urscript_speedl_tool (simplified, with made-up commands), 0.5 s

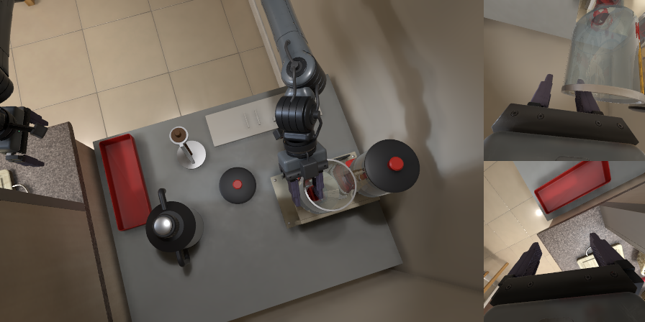R -503 782 216, 1 100 -1, 4 -1 -100, 94. L 151 757 83, 21 68 -71, 95 4 31, 45. Base. Camera 1111, 0 98 21, 100 0 0

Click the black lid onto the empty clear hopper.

right: speedl(in_tool([0.000, 0.000, 0.000, 0.00, 0.00, 0.00]), a=5)
right: rq_move(0)
left: speedl(in_tool([0.023, -0.012, -0.141, 0.03, 0.00, 0.02]), a=5)
left: rq_move(134)
set_base([0.000, 0.000, 0.000])
